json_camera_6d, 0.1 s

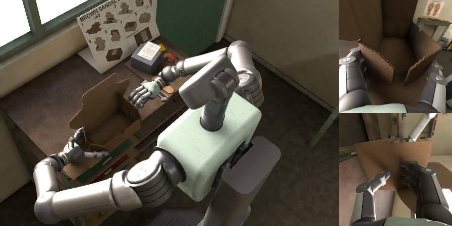R -162 -33 1749, -70 64 -33, -3 -48 -87, 24, tips 0 -22 145, 23 20 147, 0 20 147, -23 20 147. L -326 120 1694, 67 -41 62, 71 60 -37, 126, tips 0 85 139, 23 -70 146, 0 -69 147, -23 -70 147. Base. Camera 2348, 8 -58 -81
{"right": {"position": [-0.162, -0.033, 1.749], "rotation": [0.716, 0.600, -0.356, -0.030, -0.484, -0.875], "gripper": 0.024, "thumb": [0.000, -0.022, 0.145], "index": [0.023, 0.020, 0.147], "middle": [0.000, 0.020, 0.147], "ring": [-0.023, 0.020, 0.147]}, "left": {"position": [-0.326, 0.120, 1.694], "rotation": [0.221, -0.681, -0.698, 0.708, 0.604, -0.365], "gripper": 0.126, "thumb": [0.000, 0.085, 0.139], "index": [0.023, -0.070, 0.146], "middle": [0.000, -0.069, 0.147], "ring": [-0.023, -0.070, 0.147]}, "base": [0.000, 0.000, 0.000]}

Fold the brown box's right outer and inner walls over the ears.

{"right": {"position": [-0.163, -0.032, 1.749], "rotation": [0.716, 0.601, -0.356, -0.033, -0.480, -0.876], "gripper": 0.024, "thumb": [0.000, -0.023, 0.145], "index": [0.023, 0.018, 0.147], "middle": [0.000, 0.020, 0.147], "ring": [-0.023, 0.020, 0.147]}, "left": {"position": [-0.326, 0.120, 1.695], "rotation": [0.220, -0.679, -0.700, 0.710, 0.603, -0.363], "gripper": 0.122, "thumb": [0.000, 0.069, 0.147], "index": [0.023, -0.066, 0.148], "middle": [0.000, -0.059, 0.150], "ring": [-0.023, -0.059, 0.150]}, "base": [0.000, 0.000, 0.000]}
